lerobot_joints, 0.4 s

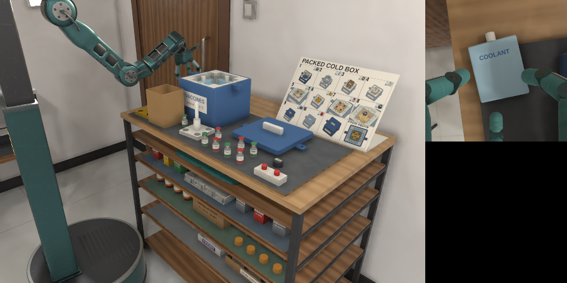R joints 0 34 90 40 -81 122, 653 82 997, 36 9 -93, -44 -86 -26, 73, tips 0 -46 153, 39 22 153, -38 22 153. Torso joints 705. Base. Camera -172 -1360 1438, 50 75 -44, 83 -56 0
{"j1.pos": 0.1, "j2.pos": 34.1, "j3.pos": 89.6, "j4.pos": 39.5, "j5.pos": -80.6, "j6.pos": 122.0, "grip.pos": 50, "thumb_x.pos": 0.0, "thumb_y.pos": -45.9, "thumb_z.pos": 152.9, "index_x.pos": 38.6, "index_y.pos": 22.3, "index_z.pos": 153.0, "middle_x.pos": -38.4, "middle_y.pos": 22.2, "middle_z.pos": 152.7, "t1.pos": 705.1, "forward.pos": 0.0, "left.pos": 0.0, "turn_left.pos": 0.0}

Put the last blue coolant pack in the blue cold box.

{"j1.pos": -2.9, "j2.pos": 36.5, "j3.pos": 78.9, "j4.pos": 31.9, "j5.pos": -62.6, "j6.pos": 134.4, "grip.pos": 86, "thumb_x.pos": 0.0, "thumb_y.pos": -74.8, "thumb_z.pos": 152.0, "index_x.pos": 64.3, "index_y.pos": 36.9, "index_z.pos": 152.2, "middle_x.pos": -64.6, "middle_y.pos": 37.0, "middle_z.pos": 151.9, "t1.pos": 705.1, "forward.pos": 0.0, "left.pos": 0.0, "turn_left.pos": 0.0}
